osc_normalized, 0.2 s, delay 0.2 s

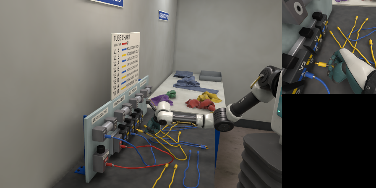R 495 -593 894, 62 7 -78, -34 -87 -34, 0, tips 13 42 107, 19 56 108, 7 45 63, -10 43 56, -22 42 51. Base. Camera 633 764 1510, -8 -96 -26, -100 7 3

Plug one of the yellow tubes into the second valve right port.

[0.003, -0.001, -0.007, 0.002, 0.017, -0.021, 0.99, 0.000, 0.000, 0.000, 0.000, 0.000, 0.000, 0.000, 0.000, 0.000, 0.000, 0.000, 0.000, 0.000, 0.000, 0.000, 0.000, 0.000, 0.000]
